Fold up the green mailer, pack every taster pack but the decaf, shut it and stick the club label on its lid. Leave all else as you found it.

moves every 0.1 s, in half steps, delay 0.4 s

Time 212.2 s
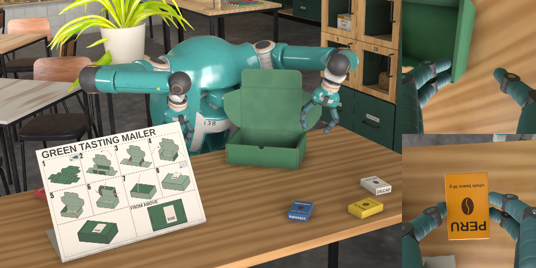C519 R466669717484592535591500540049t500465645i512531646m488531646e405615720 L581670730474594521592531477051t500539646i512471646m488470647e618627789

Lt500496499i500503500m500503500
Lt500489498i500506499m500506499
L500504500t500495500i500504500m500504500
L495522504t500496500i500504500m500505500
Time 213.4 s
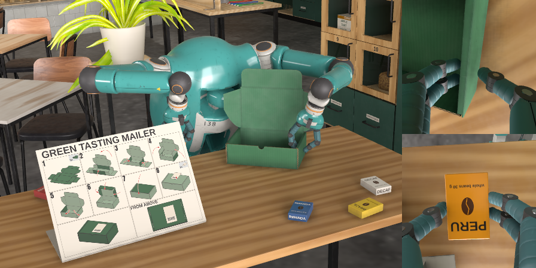C519 R466670717484592536591500541049t500465645i512531646m488531646e405615720 L573688734475594523592531474018t500519645i512483646m488484647e619636789

Lt500495500i500505500m500505500
Lt500501500i500505500m500501500
Lt500494498i500504498m500505498
Lt500488494i500508495m500510495
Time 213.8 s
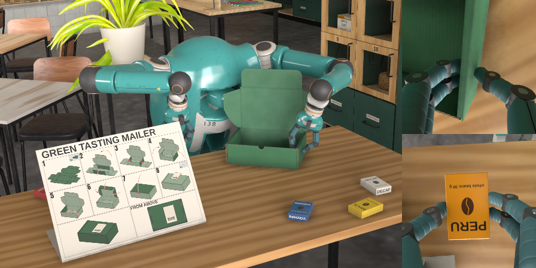C519 R466670717484592536591500541049t500465645i512531646m488531646e405615720 L573688734475594522592531474008t500514646i512489647m488489647e619636789

Lt500482492i500512494m500514494
Lm500513494
hold
hold
L497498497
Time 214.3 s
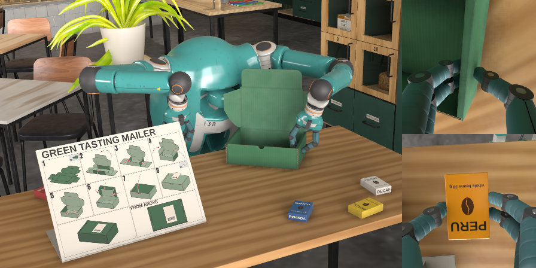C519 R466670717484592536591500541049t500465645i512531646m488531646e405615720 L573688734475594522592531474005t500512645i512490646m488491646e619636789

L491500492
L485500486500498500500
L479500479
L473500473500498500500
L467500468500498500500
L464500463500496500500
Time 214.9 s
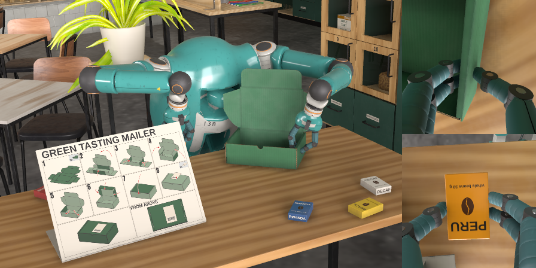C519 R466670717484592535591500541049t500465645i512531646m488531646e405615720 L571688732475594522592530474005t500512645i512490646m488490646e617637788

L461500460
L459500460500496500500e460494464
L459500460
L461498462498496501500
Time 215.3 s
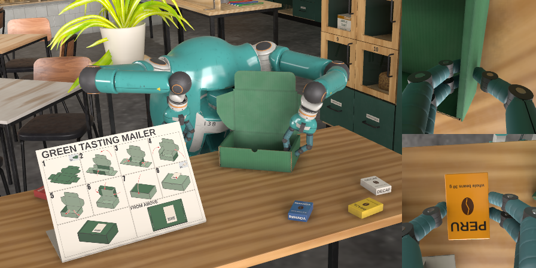C519 R466670717484592535591500541049t500465645i512531646m488531646e405615720 L565688725475594522592530476005t500512645i512490646m488490646e611637781

L464502465
L472498469
L476500476500498500500
L485500484
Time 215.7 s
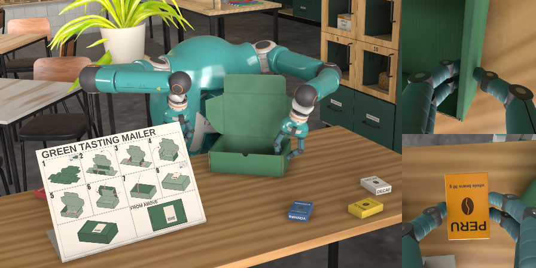C519 R466670717484592536591500541049t500465645i512531646m488531646e405615720 L556688717474594522593530478005t500512645i512490646m488490646e602637773

L491500490500498500500
L494498495
hold
L500500500
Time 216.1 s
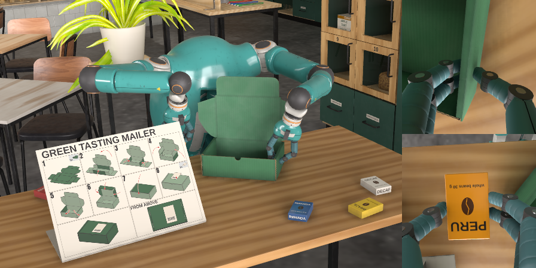C519 R466670717484592536591500541049t500465645i512531646m488531646e405615720 L551688712474594521593530479005t500512645i512490646m488491646e596637768

hold
Lt500488495i500509496m500510496
L500498500t500496499i500503499m500503499
Lt500501500i500499500m500499500
L500496500t500502500i500498500m500498500
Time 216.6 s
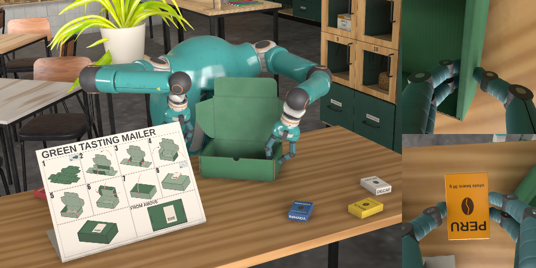C519 R466670717484592535591500541049t500465645i512531646m488531646e405615720 L550688711474594521593530480005t500513645i512490646m488490646e595637768

L500496500t500503500i500497500m500497500
L500496500t500504500i500496500m500496500
R506500500500502500500 L504492499t500512500i500487500m500487500
R539502503500516500500 L512466492t500516500i500483500m500483500
R575504507500532500500 L526436484t500512500
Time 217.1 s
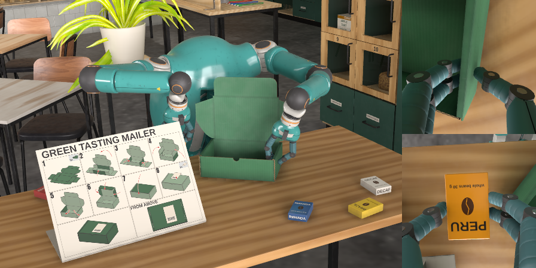C519 R466670717484592536591500541049t500465645i512531646m488531646e405615720 L550688711474594521593530480010t500515645i512488646m488488647e595636768

R601508509500544500500e559510468 L550422479497500503500
R614510512500550500500e565508466 L571424481491500505500t500502500
R619510514502554499500e569506471 L590428481487500506500
R617508513501554498500 L599432481488500508500i500499500
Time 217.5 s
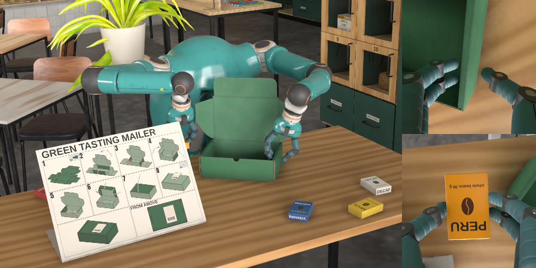C519 R474670718488592537596500530049t500465645i512531646m488531646e409616717 L553680709474594521593530480039t500530646i512473647m488473647e594632767

R602506511499546498500 L595440482488500508500
R580508509499536498500 L577454485489500505500
R547504505499522498500 L548470492
hold
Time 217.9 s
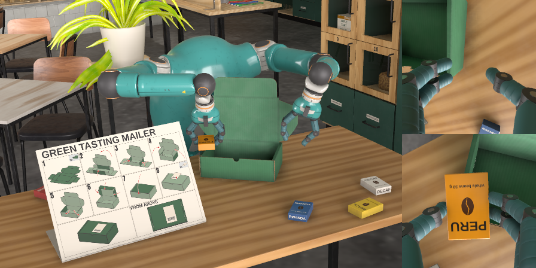C519 R499672720503592539600500492049t500465645i512531646m488531646e424618711 L571664705469594514592533477044t500531646i512470647m488470647e598624770

hold
hold
R500500500 L500500500
hold
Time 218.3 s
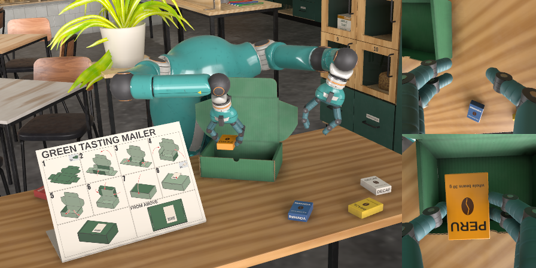C519 R511673721510592538597500475049t500465645i512531646m488531646e431619709 L582658703467594509591535476044t500531646i512470647m488470647e599620771

hold
hold
L502500499
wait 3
R502536508500502500500
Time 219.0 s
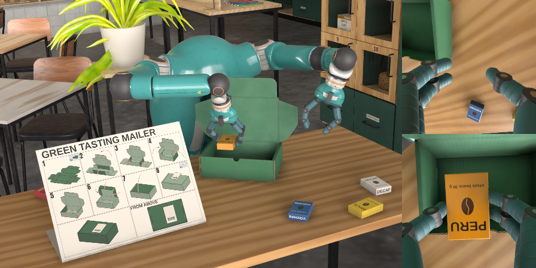C519 R510673721510592538597500475049t500465645i512531646m488531646e431619709 L582658703467594509591534476044t500531646i512470647m488470647e598620771

R502572514
R503592518e503538495
R503590516500502500500e505534496 Le503496503
R502572514
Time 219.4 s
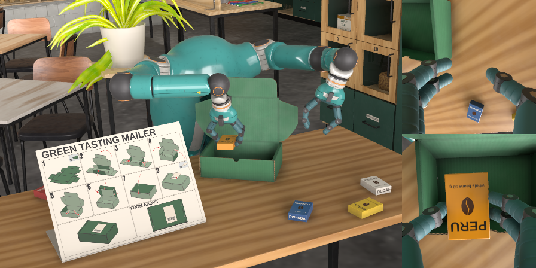C519 R511676722510592537597500474049t500465645i512531646m488531646e431620709 L582658703467594509591534476044t500531646i512470647m488470647e598620771

R502548506
R501528502
hold
R500500500
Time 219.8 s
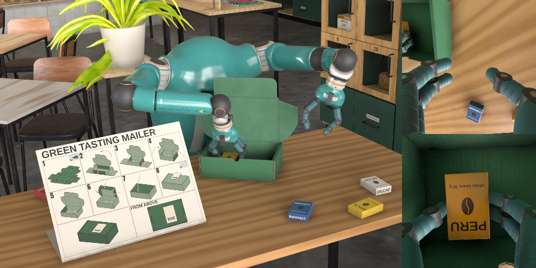C519 R511694725510592538596500473049t500465645i512531646m488531646e432628708 L582658703467594509591534476044t500531646i512470647m488470647e599619771

hold
Rt500512498i500490499m500491499 L501498504499496498500
R500502500t500504500i500497500m500497500 L512488526500482494500
R500504500t500499500i500501500m500501500 L526478553502466487500
Rt500498500i500502500m500502500 L538468576504452480500
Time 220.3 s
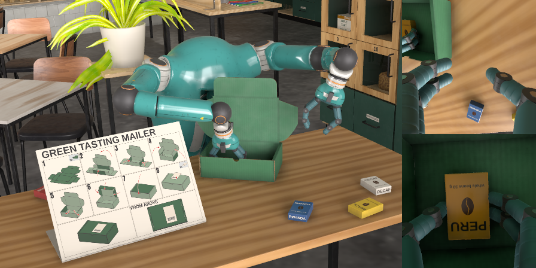C519 R511698725510592538596500473049t500465645i512531646m488531646e432630708 L582658703467594509591534476044t500531646i512470647m488470647e599619771

R500502500t500497500i500503500m500503500 L542464592505442475500
R499478498t500496500i500504500m500505500 L546458599506434473500
R497442497t500488500i500513500m500516500e496490501 L549460600506434473500e552460591
R495410491t500487500i500516500m500517500e493454504 L545462593507438475500e537460581
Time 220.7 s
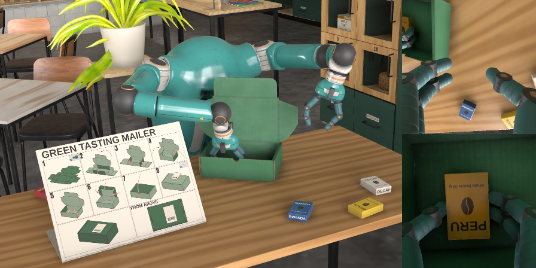C519 R511698725511592537596500473052t500463645i512533647m488532646e432630708 L586655710473596505596528492044t500531646i512470647m488470647e612618782

R491398484m500513500e492440507 L536466579506446479500e523458568
R485396465495508504500e486440508 L524476553504464486500e511466545
R471404446488520508500 L511492524e504484520
R464408427481528512500 L503500503
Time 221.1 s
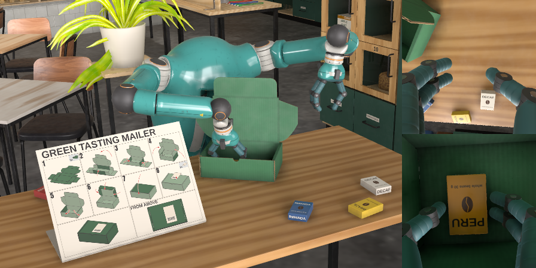C519 R511690725510592538596500473068t500455646i512540647m488541647e430626708 L596646731492600498592508539044t500531646i512470647m488470647e624611802

R457414419475534516500 L499498498502500499500
R456418415474538516500
R453416414472540517500 L500500500
R457422419474536516500
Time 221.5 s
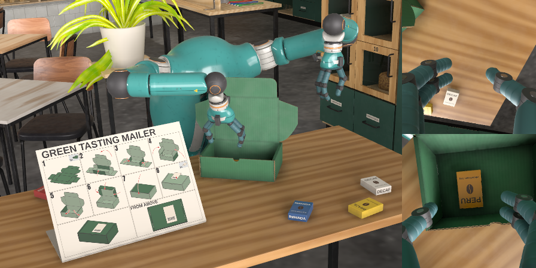C519 R506668716511595530593501464085t500448645i512550647m488550646e426613711 L601643740500600499582500558044t500531646i512470647m488470647e626606808

R465434431479532513500
R478458454486520508500
R490482480493508504500
hold
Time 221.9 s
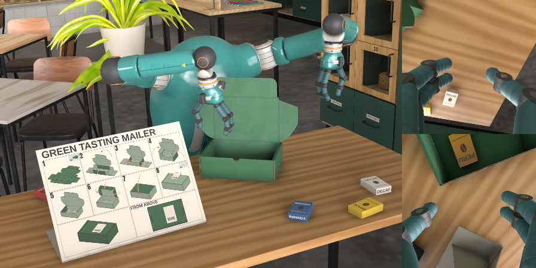C519 R496650697505599509579502439085t500448645i512550647m488550646e424604714 L601642740500600500582500558044t500531646i512470647m488470647e625606807

R500500500498500501500
hold
B500500496
B501500487
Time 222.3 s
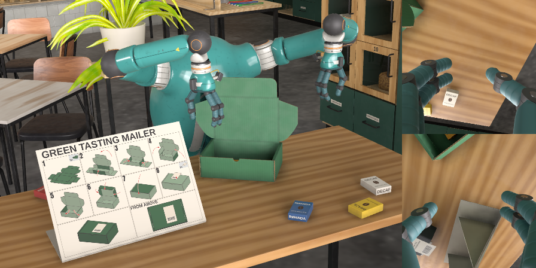C519 R492642689500600500571500430085t500448645i512550647m488550646e425602714 L601642740500600500582500558044t500531646i512470647m488470647e625606807

B503500475
B504500462
B505501451
B506501441
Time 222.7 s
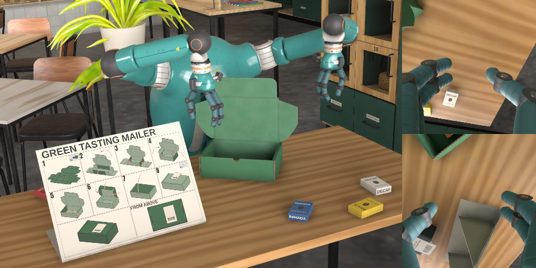C519 R491642689500600500571500429085t500448645i512550647m488550646e423602715 L600642739500600500582500557044t500531646i512470647m488470647e625606805

B506500433
B507500428
B507500424
B508501422
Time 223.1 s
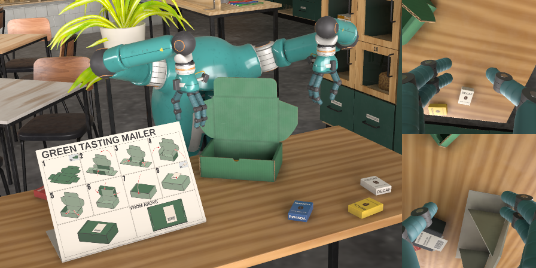C519 R474642688500600500561500421085t500448645i512550647m488550646e408602724 L589642725500600500588500547044t500531646i512470647m488470647e621606785

B507501424
B507501427
B507500433
R500500500 B506500439
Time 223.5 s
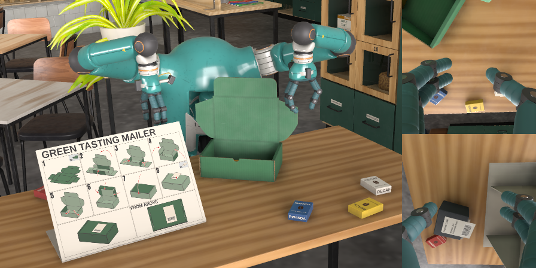C519 R445642692500600500543500410085t500448645i512550647m488550646e387602743 L564642704500600500596500526044t500531646i512470647m488470647e608606755

B505500449
B504500458
B503500471
B501500484
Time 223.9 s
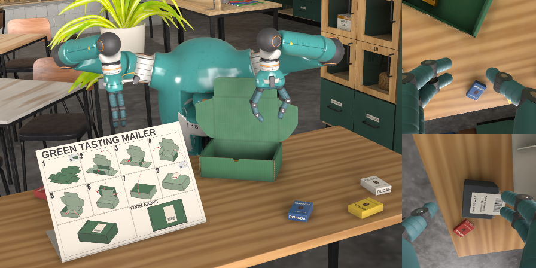C519 R418642703500600500523500403085t500448645i512550647m488550646e373602763 L537642688500600500600500505044t500531646i512470647m488470647e591606730

hold
hold
hold
hold
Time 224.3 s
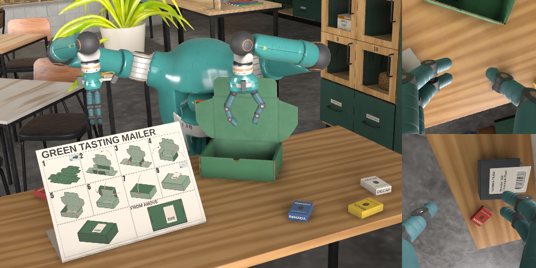C519 R404642710500600500512500401085t500448645i512550647m488550646e367602773 L521642683500600500600500494044t500531646i512470647m488470647e582606720

hold
hold
hold
R471524488497516490500 L538508514502504506500
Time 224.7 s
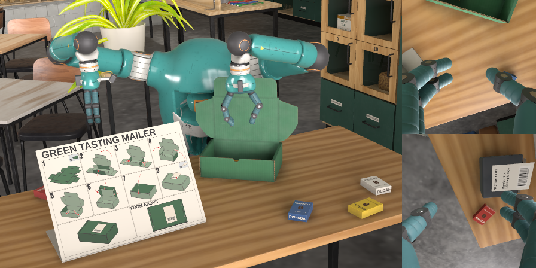C519 R404642711500600500511500401085t500448645i512550647m488550646e367602773 L521642683500600500600500494044t500531646i512470647m488470647e582606720

R438550475496534480500 L578516529502506512500
R417566467494546473500 L606520539503508516500
R412570464493550471500 L613522543503510516500
R407574461493552471500 L616524545503510516500
R407576461491552471500 L616524545503510518500
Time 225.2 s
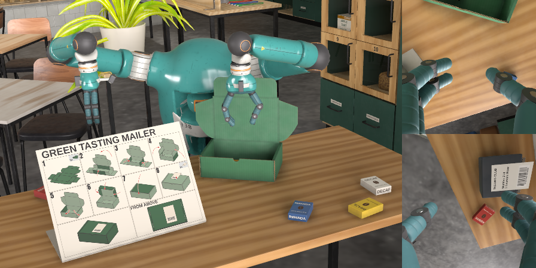C519 R400646709504600498504498400085t500448645i512550647m488550646e365605776 L526644685498600501600502492044t500531646i512470647m488470647e591608725

R410576464492548473500 L618524544505510517500
R415572467494540479500e492532502 L618522544505510517500
R428566469496524487500 L616522545503510518500
R444558475498510494500 L613522541503510516500e524486593
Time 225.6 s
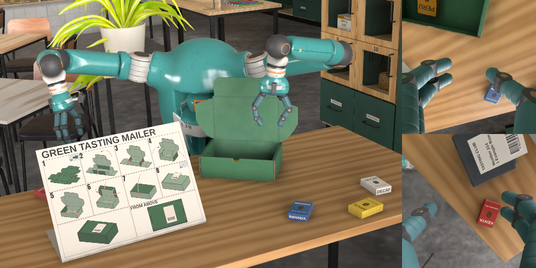C519 R382661701523597489467497406085t500448645i512550647m488550646e359614782 L549649694486599502598514485044t500531646i512470647m488470647e611608747

R471536486 L603522536502508514500e515496571
R490512495 L582518530502508512500
L549510519
L517502507501502502500
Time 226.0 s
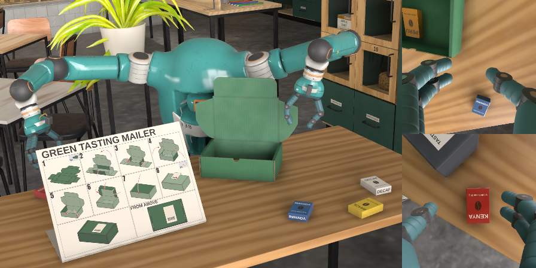C519 R365676694533592479445501417085t500448645i512550647m488550646e359622779 L575654703473596506594527479044t500531646i512470647m488470647e620604770

L500500500
hold
hold
hold
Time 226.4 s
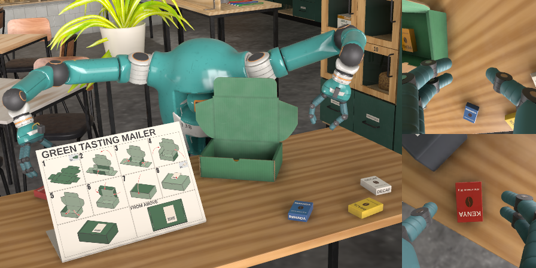C519 R362679693533592479445500417085t500448645i512550647m488550646e359623778 L589657708467594509591534475044t500531646i512470647m488470647e621603777

R500498500
R501498498
hold
hold
hold
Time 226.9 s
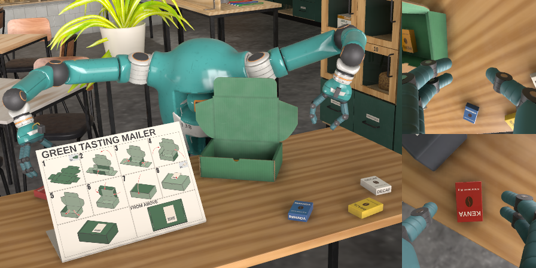C519 R362679693532592479445500417085t500448645i512550647m488550646e359622778 L589657708467594509591534475044t500531646i512470647m488470647e621603777

R502526499t500507500i500496500m500495500
R504554499
R504568501i500496500m500495500
R502566499t500502500i500496500m500495500
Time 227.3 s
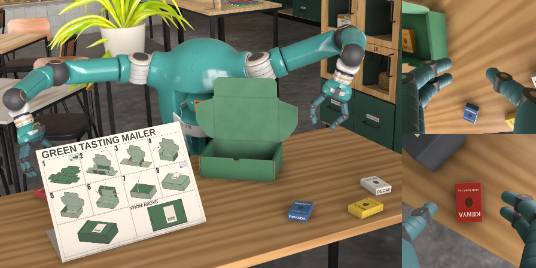C519 R363678693532592479445500417085t500448645i512550647m488550646e360622778 L589657708467594509591534475044t500531646i512470647m488470647e621603777

R500560500i500495500m500495500
R500552500m500495500e503516495
R500532500t500502500i500495500m500495500
Rt500504500i500495500m500495500
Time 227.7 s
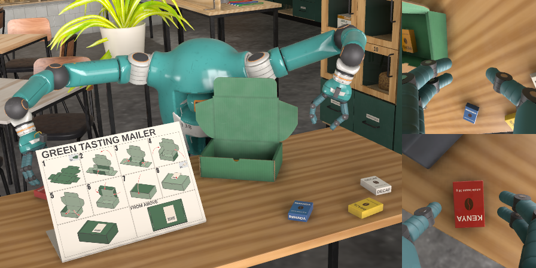C519 R363689693532592479445500417074t500455645i512547647m488546646e359628777 L589657708467594509591534475044t500531646i512470647m488470647e621603777

Rt500505500i500495500m500495500
R500500500t500505500i500495500m500495500
Rt500505500i500495500m500495500
Rt500505500i500495500m500495500
